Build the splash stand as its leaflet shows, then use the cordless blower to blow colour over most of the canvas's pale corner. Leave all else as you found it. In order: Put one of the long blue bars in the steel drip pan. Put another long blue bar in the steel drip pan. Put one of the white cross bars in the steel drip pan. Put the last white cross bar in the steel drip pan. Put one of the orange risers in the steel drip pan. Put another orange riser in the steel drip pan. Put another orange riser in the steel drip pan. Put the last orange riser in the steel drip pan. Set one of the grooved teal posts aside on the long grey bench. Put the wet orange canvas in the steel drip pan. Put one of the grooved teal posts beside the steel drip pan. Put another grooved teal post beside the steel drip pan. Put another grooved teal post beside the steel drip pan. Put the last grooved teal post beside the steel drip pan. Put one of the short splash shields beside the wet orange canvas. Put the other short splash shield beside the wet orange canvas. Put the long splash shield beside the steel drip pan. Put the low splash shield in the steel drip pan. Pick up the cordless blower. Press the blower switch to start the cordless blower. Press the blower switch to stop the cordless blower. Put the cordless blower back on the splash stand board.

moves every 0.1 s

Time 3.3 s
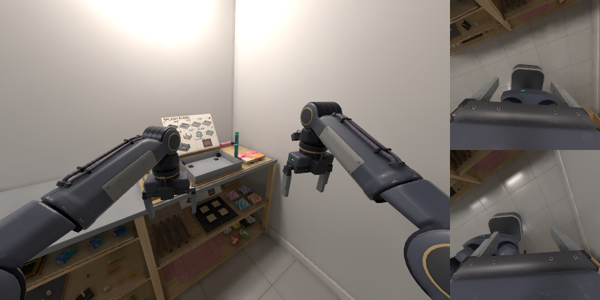C521 R562574349500600500598500518110e573548279 L463588342500600500598500518110e436548271 E489521

R500499499 L500499499
R499498499 L499498499
R499494499e500495500 L499495499e500495500
R499489499e500489500 L499490499e500490500
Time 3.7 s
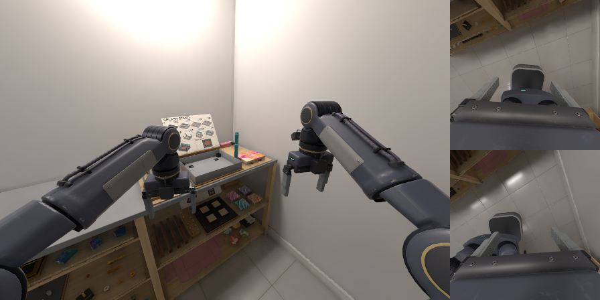C521 R562574349500600500598500518110e572548279 L463588342500600500598500518110e436548271 E489521

R500485498e500484499 L500485499e500484500
R500481498e500481500 L500480499e500481500
R500476499e500479501 L500476499e500479501
R500472499e498478503 L500472498e501478501
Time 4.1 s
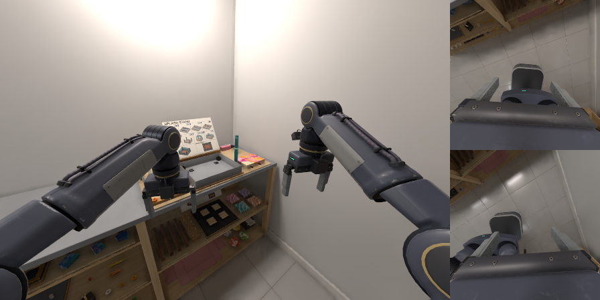C521 R562573349500600500598500518110e572550279 L463587342500600500598500518110e436549271 E489521

R499473499e498478502 L499473499e501478501
R499474499e498477501 L499475499e501478501
R500477499e500478500 L499478499e500478501
R499478499e501478501 L500478499e500478500
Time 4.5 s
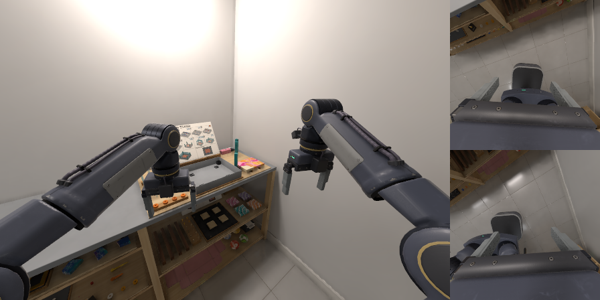C521 R562573349500600500598500518110e572549280 L463586342500600500598500518110e436549271 E489521

R500478499e501478500 L500477499e500478500
R499477499e500478500 L500477499e500478500
R500476498e499478500 L499477498e500478500
R499476498e498477500 L499476498e500478500
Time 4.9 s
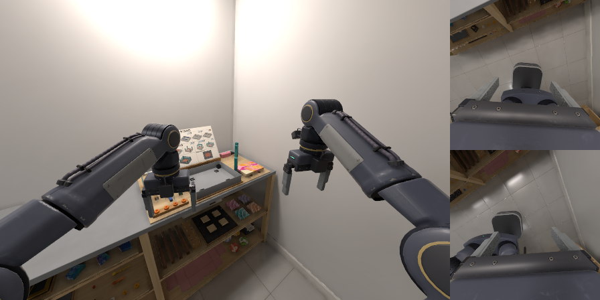C521 R562573349500600500598500518110e572550280 L463586342500600500598500518110e436549271 E489521

R499477499e501478500 L500477499e500478500
R500478499e501479501 L500478499e500478501
R500477499e500478500 L500478499e500478501
R499476498e500478500 L499477499e500478500
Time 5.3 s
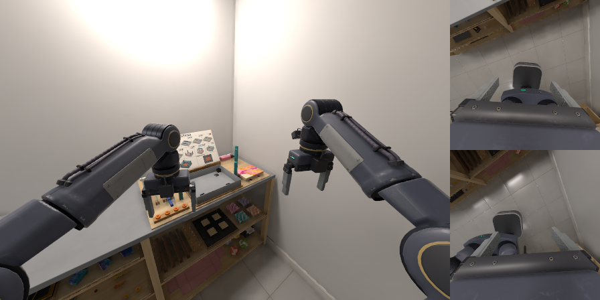C521 R562573349500600500598500518110e572548280 L463586342500600500598500518110e436548271 E489521

R499475498e499477500 L499476499e500478500
R500477499e500478501 L500477498e500477500
R500477499e500478501 L500477498e500478500
R500478499e501479501 L500478499e500479500
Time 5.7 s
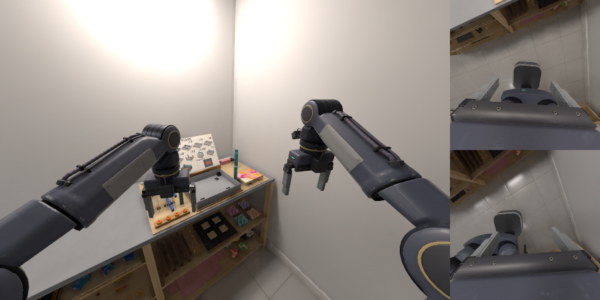C521 R562573349500600500598500518110e572549280 L463586342500600500598500518110e436549271 E489521

R499476499e500478500 L499476499e501478501
R499477499e500478501 L499477499e500478500
R499478498e501478501 L500478498e500478500
R500482498e502479499 L500482499e499478499
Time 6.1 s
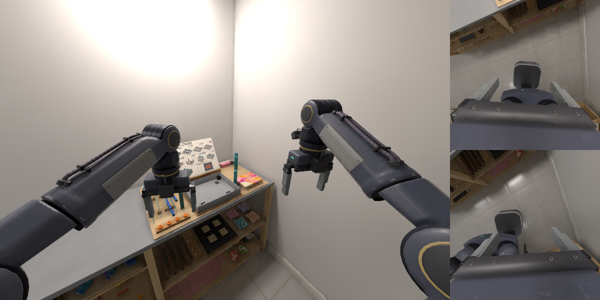C521 R562573349500600500598500518110e572550280 L463587342500600500598500518110e436549271 E489521

R500486498e502481498 L499486499e499481499
R500491499e501488499 L499492499e499489500
L499496498
hold
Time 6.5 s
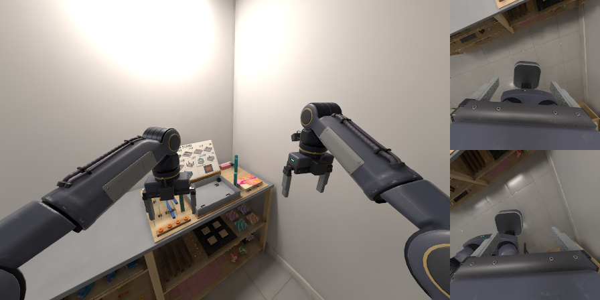C521 R562575349500600500598500518110e573548279 L463588342500600500598500518110e436548271 E489521

hold
R499498498
hold
hold
B503497502
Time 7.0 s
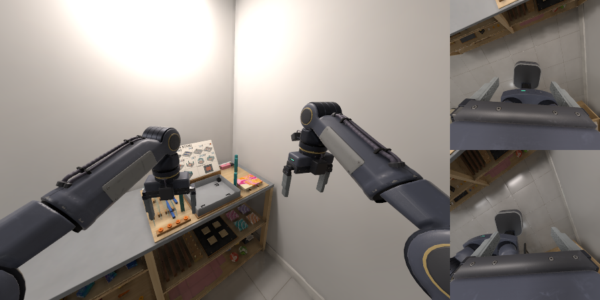C521 R562574349500600500598500518110e573548279 L463588342500600500598500518110e436548271 E489521

B508492504
B514486507
B519481510
B524476513
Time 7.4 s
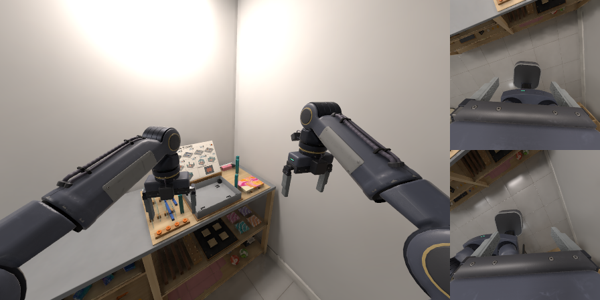C521 R562574350500600500598500518110e572548278 L463588342500600500598500518110e435548270 E489521

B529471516
B533467518
B538462520
B541459521
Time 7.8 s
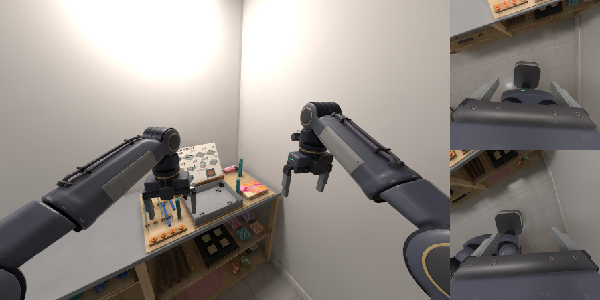C521 R562574349500600500598500518110e571548276 L463588342500600500598500518110e434548269 E489521

B544456523
B546454525
B550451527
B551451527
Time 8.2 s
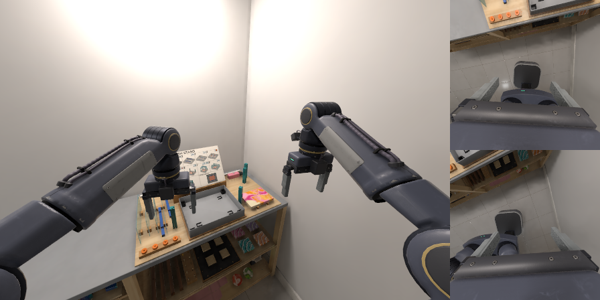C521 R562574349500600500598500518110e571548276 L463588342500600500598500518110e434548268 E489521

B553449528
B553449528
B554447529
B553448528
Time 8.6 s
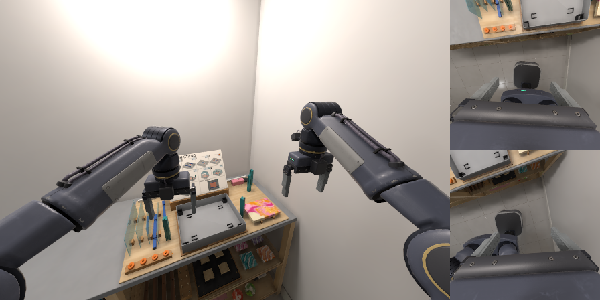C521 R562574349500600500598500518110e573548279 L463588342500600500598500518110e436548271 E489521

B551449527
B551450527
B547454525
B544457524
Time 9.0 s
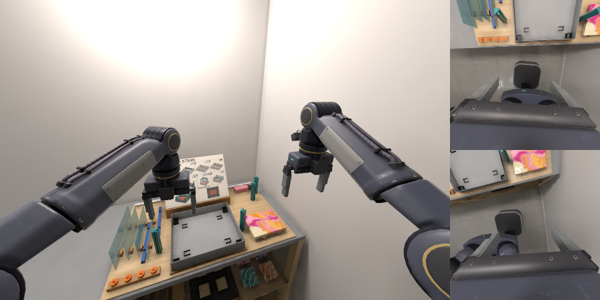C521 R562574349500600500598500518110e571548275 L463588341500600500598500518110e434548268 E489521

B541459522
B537463520
B533467517
B529471515
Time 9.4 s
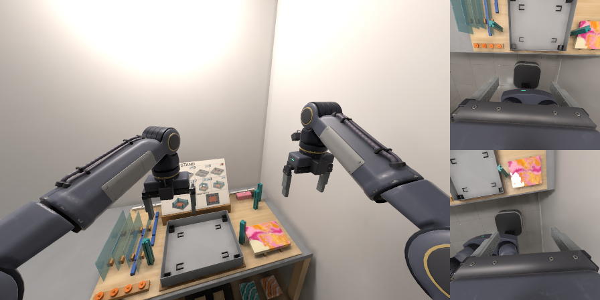C521 R562574349500600500598500518110e572548279 L463588341500600500598500518110e435548270 E489521

B523477512
B518482510
B513487507
B508492504
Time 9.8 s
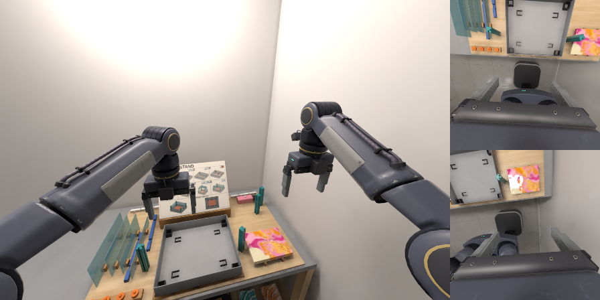C521 R562574349500600500598500518110e572548278 L463588341500600500598500518110e435548269 E489521

hold
hold
hold
hold
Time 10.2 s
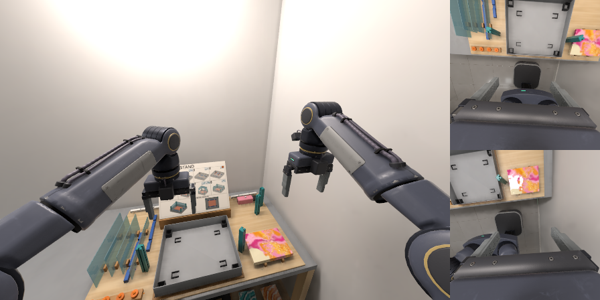C521 R562574349500600500598500518110e573548279 L463588341500600500598500518110e436548271 E489521

hold
R501512497503497501460 L491506495501501500460
R501525493506494502460 L482512490502502500460
R502537489509491503460 L471519484504503500460
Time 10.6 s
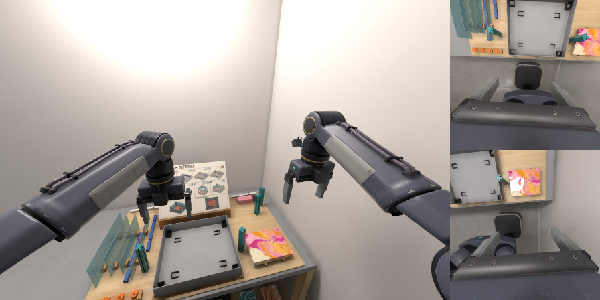C521 R562581348498600505597501524110e574548273 L458592339500600502599500516110e433547267 E489521

R503546489511489503500 L464524481505504500500
R503551490512488503460 L460528480505505500460
R503553491511488504470 L459529480505505500468
R502555492509491503500 L458530479505506501500
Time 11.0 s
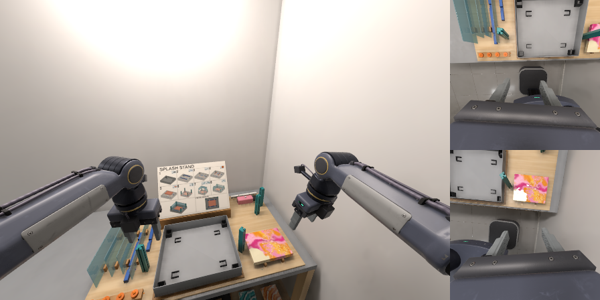C521 R564604344491598520592501540070e576548256 L441604332500600509600499509060e424546252 E489521

R502554494506495502500 L459529479505505501500
R501553496503497501500 L459529479506505500500
R501550497 L459529479506505500500
R500543497 L458530478505505501500
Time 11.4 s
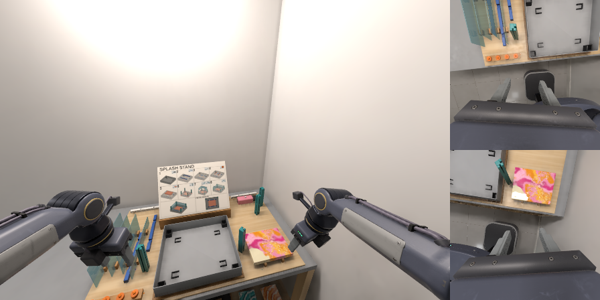C521 R565626343489597523590500543060e576548254 L424617323501599517600499501060e420547237 E489521

R500530498 L460529479505505501500
R500515499 L460528480505505500500
R500505499 L461527480505505500500
L469521484504504501500
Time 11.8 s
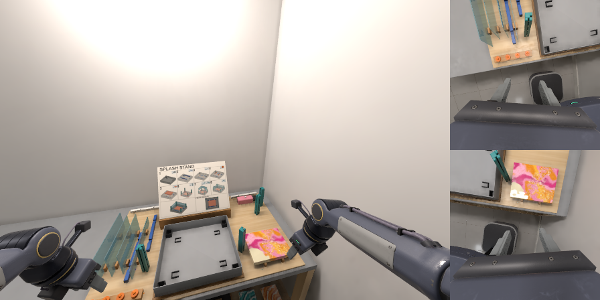C521 R564632343489597523590500543060e576547256 L408628315502597524600499494060e420549228 E489521

L477516488503503501500
L488509493
hold
L500499499
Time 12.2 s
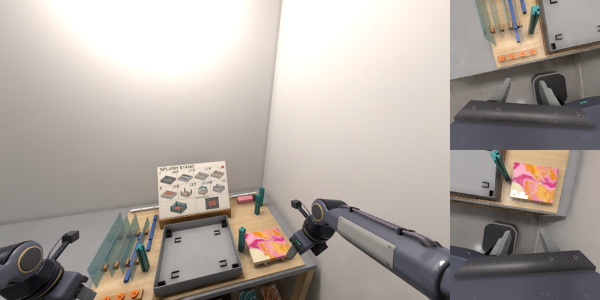C521 R564632343489597523590500543060e576547256 L403632313502597526600500492060e420549226 E489521

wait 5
R501499499
hold
hold
hold
E504509
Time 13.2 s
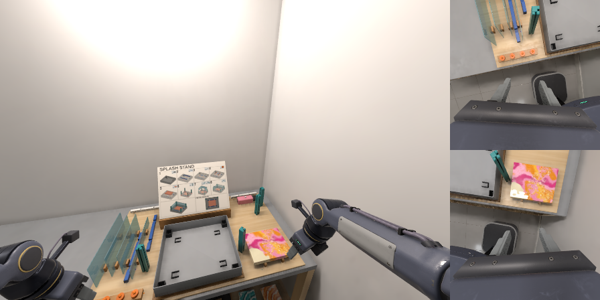C521 R565632343489597523590500543060e576547256 L403632313502597526600500492060e420549226 E489521

E513532
E526563
E536586
E537590
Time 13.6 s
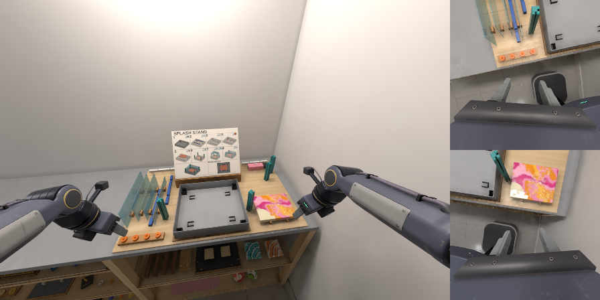C533 R574627338491597524593500535060e577543250 L411628322504597525599500484060e420545234 E494533

E529571
L500499499
hold
hold
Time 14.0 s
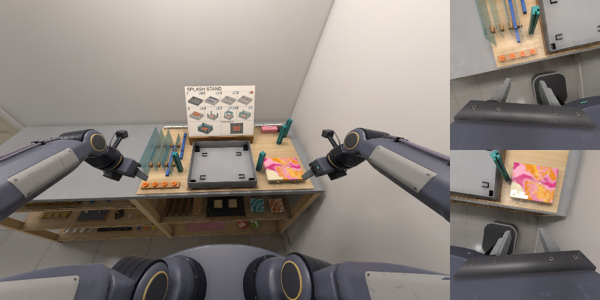C547 R584623332493597525597500526060e579539245 L420623332507597525597500474060e421540244 E500547

hold
hold
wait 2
B504501501
B516503503
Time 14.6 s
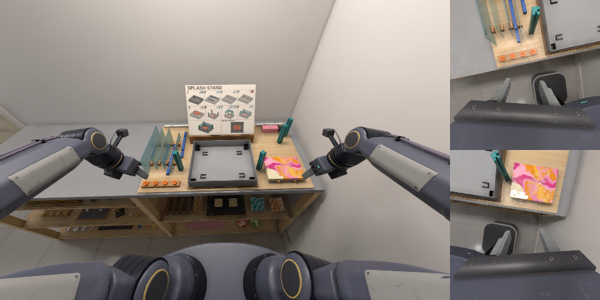C547 R584623332493597525597500526060e579539245 L420623332507597525597500474060e421540245 E500547

B532505505
B546508507
B552509508
B551509508
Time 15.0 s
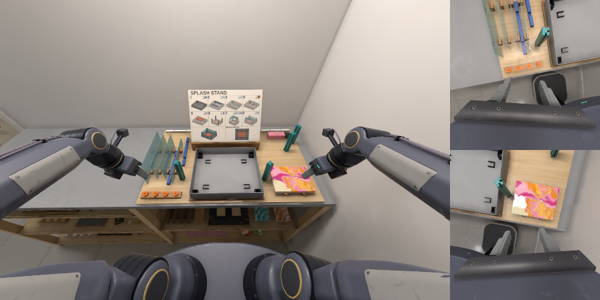C547 R584623332493597525597500526060e579539244 L420623332507597525597500474060e421540244 E500547

B544508506
B530506504
B513502502
hold
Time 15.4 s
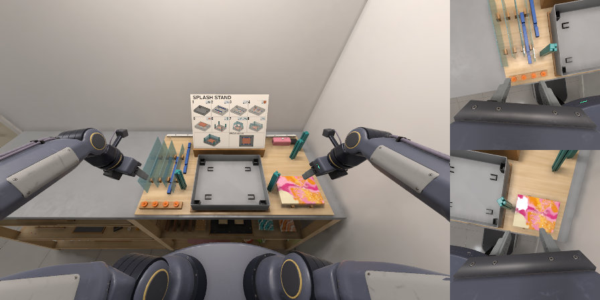C547 R585623331493597525597500526060e579539242 L421623331507597525597500474060e421540242 E500547

R501499496
hold
L500501503
hold
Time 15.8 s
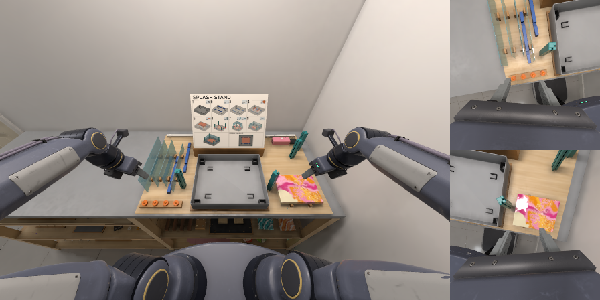C547 R584623332493597525597500526060e579539244 L420623332507597525597500474060e421540244 E500547

hold
hold
L501501500500503501490
L502503502499507501500
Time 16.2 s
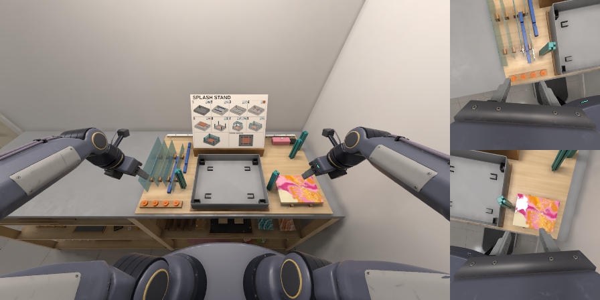C547 R584623332493597525597500526060e579539245 L421623333507597524596501471060e421540244 E500547

L504506505498511502500
L505508506498514502500
L505509507498517503500
L505509507498518503500
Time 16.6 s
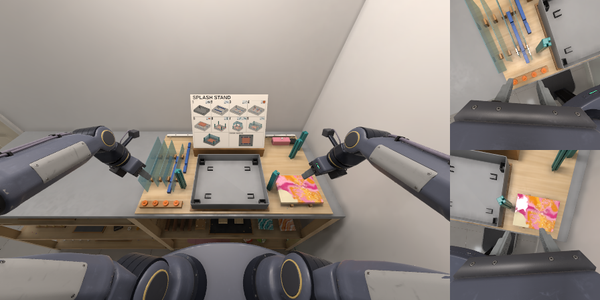C547 R584623332493597525597500526060e579539244 L423627335508598520587503451050e422539251 E500547

L505509507498518503500
L505509507498518503500
L505509507498518504500
L506509507498519504500
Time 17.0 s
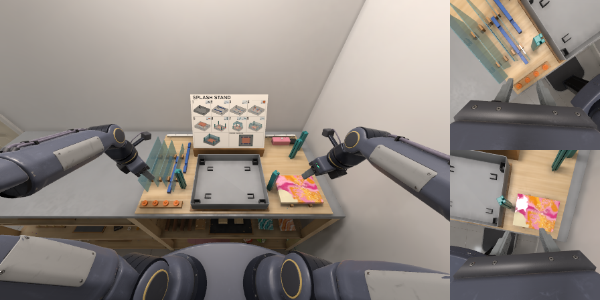C547 R584623332493597525597500526060e579539244 L425631339508599514571504430050e423539259 E500547

L506509507498519503500
L505509507497518503500
L504509507498517503500
L505510507498518503500
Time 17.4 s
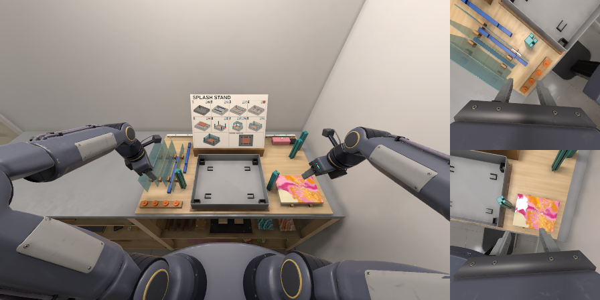C547 R584623332493597525597500526060e579539244 L427635342506599509550504413050e425539267 E500547

L505509507498518503500
L505509507498518503500
L504509506498518503500
L504509507498518504500
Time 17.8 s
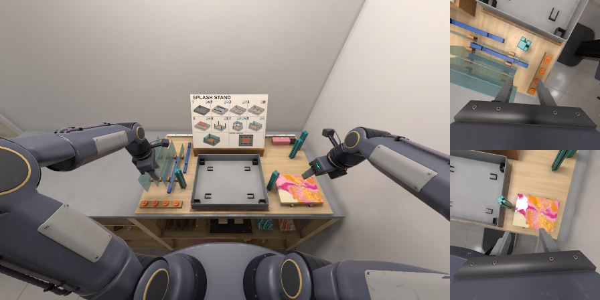C547 R584623332493597525597500526060e579539244 L429639345504600504525503403050e426540275 E500547

L505508507498517504500
L505508506498517503500
L503507505498514502500
L502505504499510502500
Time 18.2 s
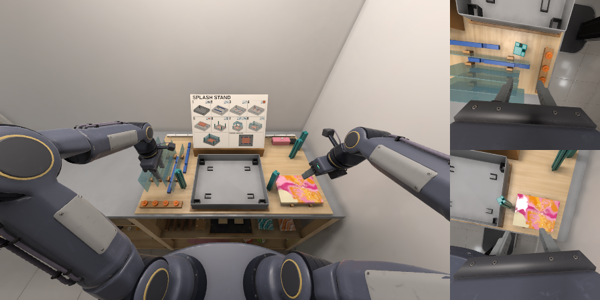C547 R584623332493597525597500526060e579539244 L431643348500600500503500400050e427542281 E500547

L501502501500505501500
L501500499500502500500
hold
hold
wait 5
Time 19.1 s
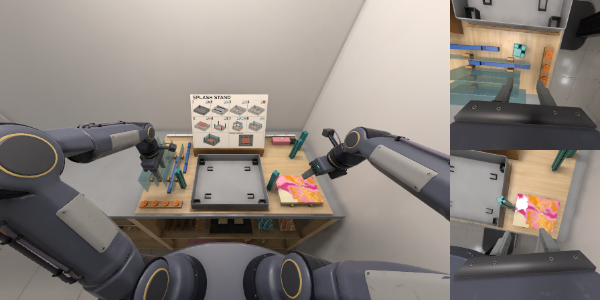C547 R584623332493597525597500526060e579539244 L431643349499600500500500400050e427542283 E500547

L499510499500500501500
L498522500500500502500
L498533500500500502500
L499541500500500502500
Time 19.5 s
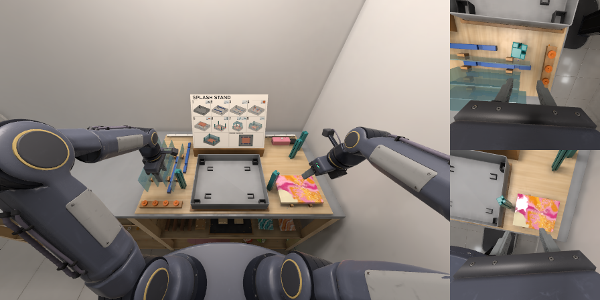C547 R584623332493597525597500526060e579539244 L431651349497600500500500400050e428544288 E500547

L500545499
L500545499
L500539499
L500533498
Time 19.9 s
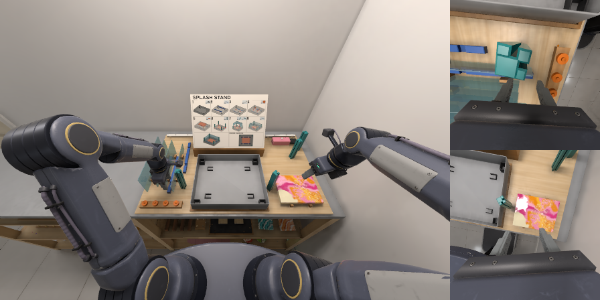C547 R584623332493597525597500526060e579539244 L431668349496600499500499400050e429550300 E500547

L500524499
L500517499
L500514499e504507511
L500512499e504506509
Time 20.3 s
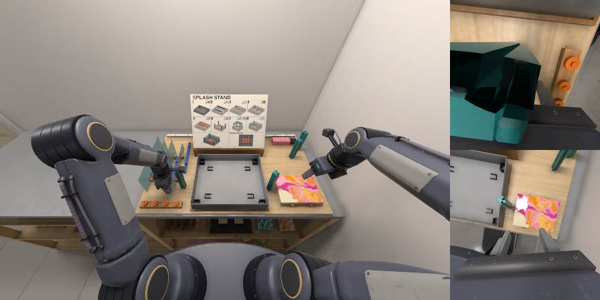C547 R584623332493597525597500526060e579539244 L431679349496600500500500400050e430554306 E500547

L500507499e502504506
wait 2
L500499499500500500460
L500499499500500500460
L500499500500500500460
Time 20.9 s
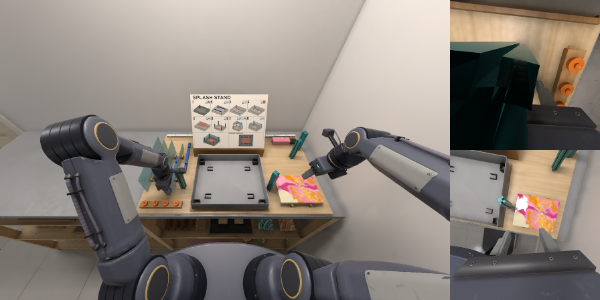C547 R584623332493597525597500526060e579539244 L431681349496600500500500400050e431555307 E500547

hold
L500500499
L500500499501500500490
L500500499501500500490
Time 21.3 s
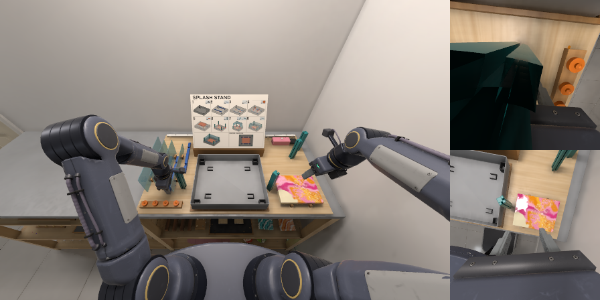C547 R584623332493597525597500526060e579539244 L431681349496600500500500400043e431555307 E500547

L500500499500500500490
hold
hold
hold
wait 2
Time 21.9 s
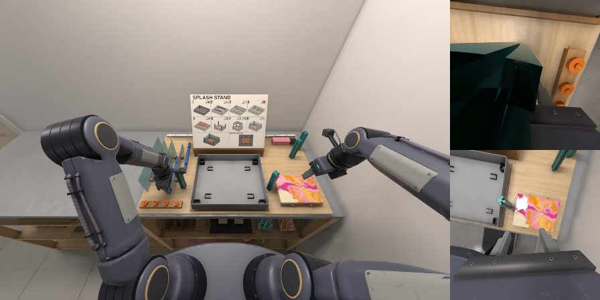C547 R584623332493597525597500526060e579539244 L431681349496600500500500400043e431556307 E500547

L500488499
L500474499
L500459499
L500451499
